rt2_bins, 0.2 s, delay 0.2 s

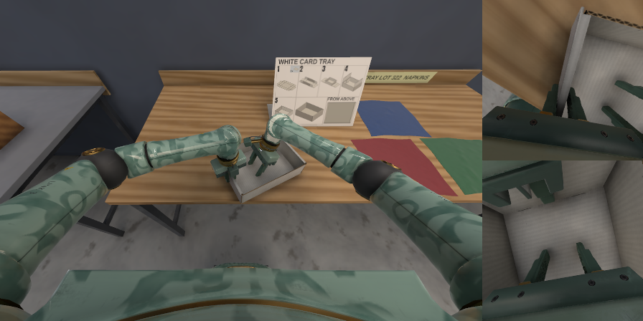R 497 -56 18, -16 32 -93, 89 45 0, 53. L 444 41 31, 0 -1 -100, 46 -89 1, 18. Base. Head 0 54. Camera 135 0 571, 58 0 -81, 0 -100 0

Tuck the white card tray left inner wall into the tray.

0 128 128 128 128 128 128 132 128 128 128 128 128 128 230 128 128 128 128 128
